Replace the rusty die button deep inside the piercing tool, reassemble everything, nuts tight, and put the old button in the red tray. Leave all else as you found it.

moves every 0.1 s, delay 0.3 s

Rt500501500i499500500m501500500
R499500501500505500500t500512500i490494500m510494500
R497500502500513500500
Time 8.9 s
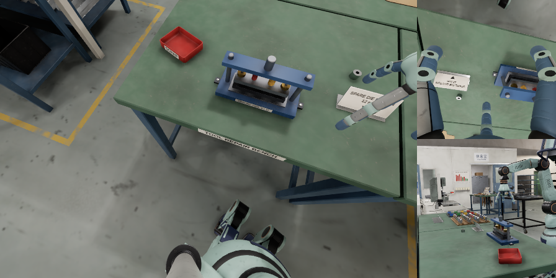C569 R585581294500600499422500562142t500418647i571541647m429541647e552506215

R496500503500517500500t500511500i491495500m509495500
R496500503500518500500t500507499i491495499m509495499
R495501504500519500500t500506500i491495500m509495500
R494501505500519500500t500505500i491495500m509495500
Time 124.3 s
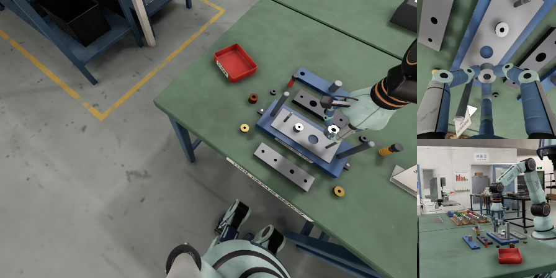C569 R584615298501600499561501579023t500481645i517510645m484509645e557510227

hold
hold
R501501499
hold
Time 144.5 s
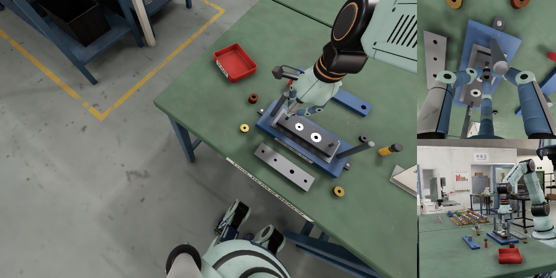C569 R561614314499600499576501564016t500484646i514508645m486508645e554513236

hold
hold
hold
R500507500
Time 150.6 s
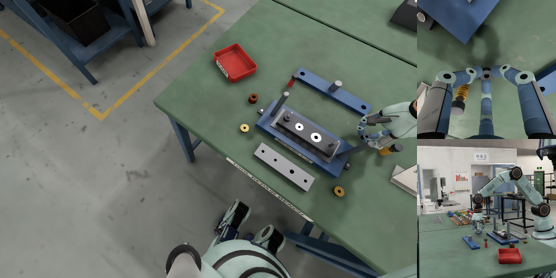C569 R625631301500600499544501590016t500484646i515508646m486508646e577524244

R489454497
R481455495
R474458493
R466467491
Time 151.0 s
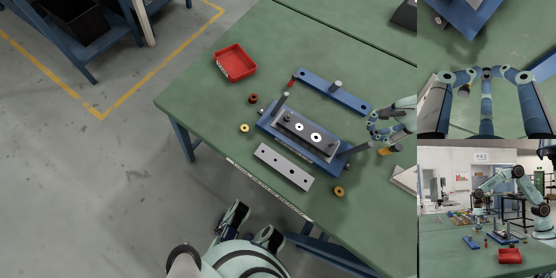C569 R623619301500600499544501590016t500484646i515508646m486508646e573520240

R459475489
R455485488
R455495488
R462513490
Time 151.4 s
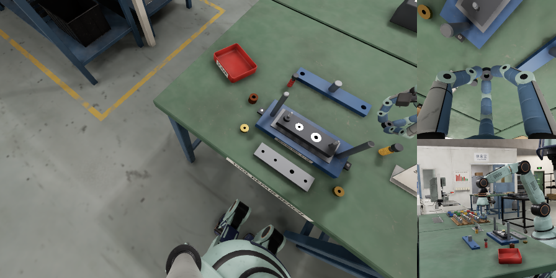C569 R612602298500600499544501590016t500484646i515508646m486508646e564513230

R474530493
R486535497
R496531499500500501500
R500519500
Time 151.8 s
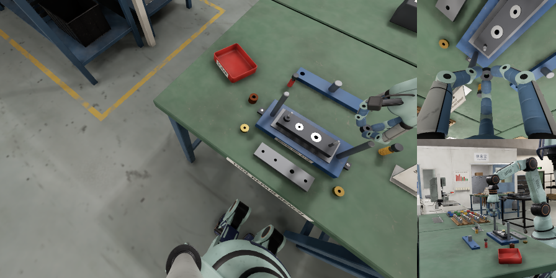C569 R593602292501600499544501590016t500484646i515508646m486508646e555508221

hold
hold
hold
R500501499
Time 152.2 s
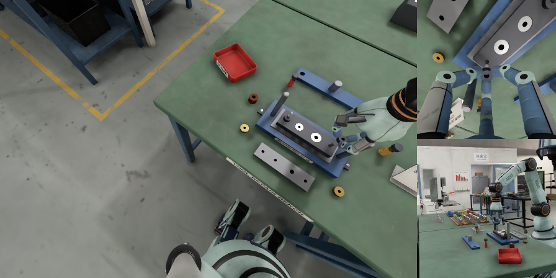C569 R590613292500600499544501590016t500484646i515508646m486508646e556509223

R499502499
R499503499
R500504500
R500504500
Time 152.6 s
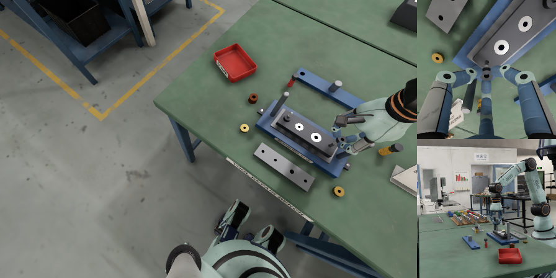C569 R590613291500600499544501590016t500484646i515508646m486508646e556509223

R500503500
hold
hold
hold
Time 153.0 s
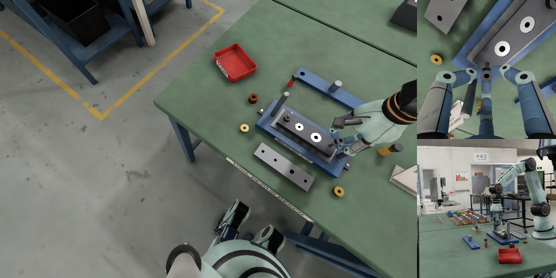C569 R590615291500600499544501590016t500484646i515508646m486508646e556509224

R500507500
R500514500
R500517500
R500517500
R500512500
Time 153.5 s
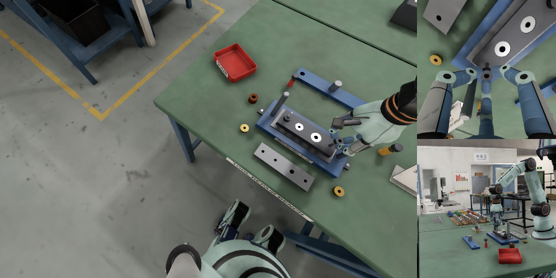C569 R590616291500600499544501590016t500484646i515508646m486508646e557509224

R500507500t500504498i493496496m506497497
Rt500501499i498499499m502499499
Rt500499500i501501500m499501500
Rt500497500i503502500m497502500
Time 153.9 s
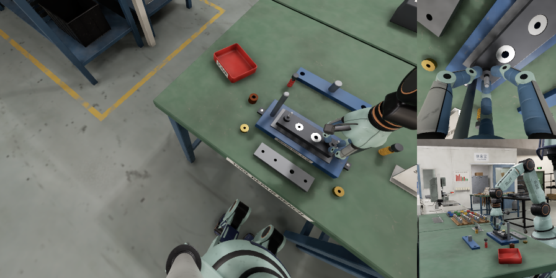C569 R590623291500600499544501590016t500484646i515508646m486508646e558511227

Rt500495500i504503500m496502500
Rt500494500i505503500m495503500
hold
Rt500498501
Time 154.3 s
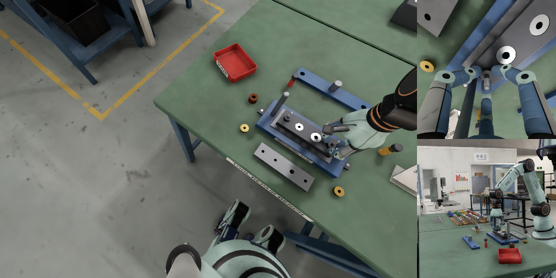C569 R590623291500600499544501590020t500482646i516509646m485509646e559511228

R500498500
R499484500500502500500
R496468499500504500500
R484462494500504500500
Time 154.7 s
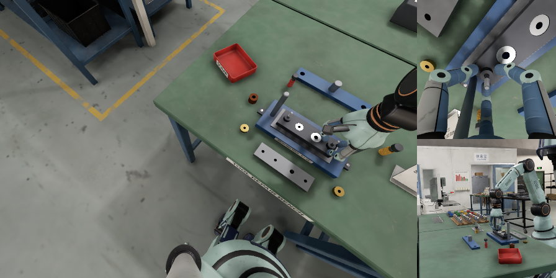C569 R590623291500600499544501590031t500476646i520512646m480511646e559511228

R471465489500505500500t500494500i505503501m495504501
R459477486500505500500t500482500i515509501m484509501
R451489484500505501500t500477500i519511500m480512500
R450502483500504501500
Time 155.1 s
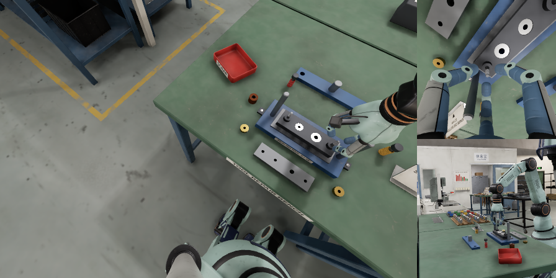C569 R585610290500600499548501588032t500476647i521512646m480511646e553507217

R454512484500504501500
R468530490499505501500
R485545496499505501500
R496545499500504501500
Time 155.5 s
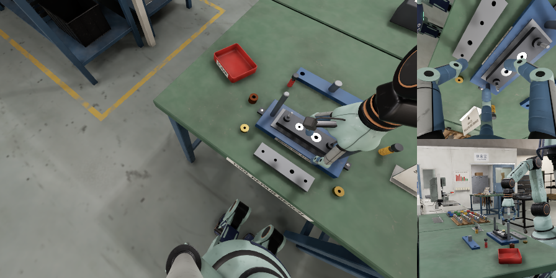C569 R568606284500600500554500584071t500456647i537521647m463522647e549505207

R499536499500504501500
R499521499
hold
hold
